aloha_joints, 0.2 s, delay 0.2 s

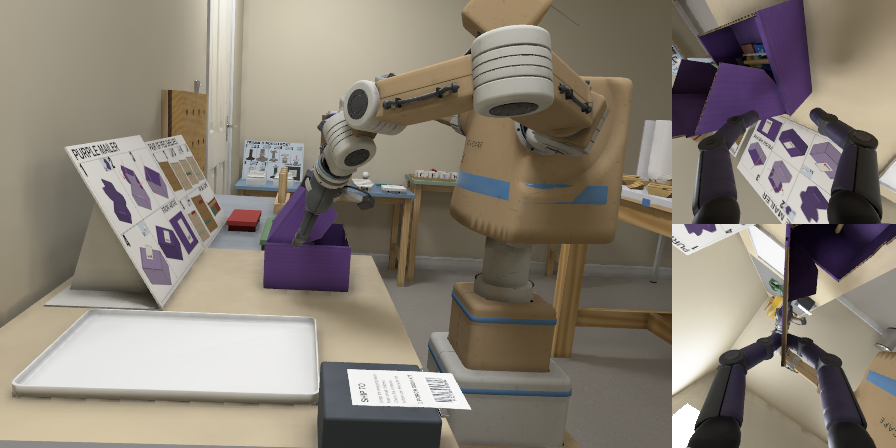R joints 112 52 -113 124 -5 9 -33, 392 -42 277, 20 93 -31, -82 -1 -57, 0, tips 0 -8 145, 0 5 145. L joints 112 55 -118 111 -28 15 56, 449 175 143, 26 -67 -69, 21 74 -64, 60, tips 0 39 146, 0 -38 147. Torso joints 441. Base. Camera 446 1195 346, -5 -98 -19, -100 4 6
[1.950, 0.966, -2.065, 1.936, -0.496, 0.258, 0.979, 0.47, 0.000, 0.039, 0.146, 0.000, -0.038, 0.147, 1.955, 0.912, -1.969, 2.169, -0.084, 0.153, -0.580, 0.00, 0.000, -0.008, 0.145, 0.000, 0.005, 0.145, 0.441, 0.000, 0.000, 0.000]

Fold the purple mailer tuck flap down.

[1.694, 0.816, -1.985, 1.494, -0.222, 0.629, 0.789, 0.47, 0.000, 0.038, 0.146, 0.000, -0.038, 0.147, 1.900, 0.942, -1.976, 2.241, -0.019, 0.032, -0.841, 0.00, 0.000, 0.013, 0.133, 0.000, -0.025, 0.126, 0.441, 0.000, 0.000, 0.000]
